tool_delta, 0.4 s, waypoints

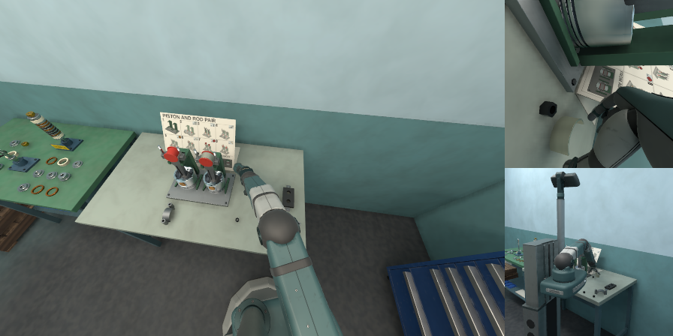R -39 796 549, 37 74 57, -84 0 54, 46, tips 15 5 125, 15 89 126, 6 43 74. Base. Head 79 55. Camera 841, 0 82 57, 100 0 0

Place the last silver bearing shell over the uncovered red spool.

R510501511500500500497t500504500i500497500m500500500 B500500500
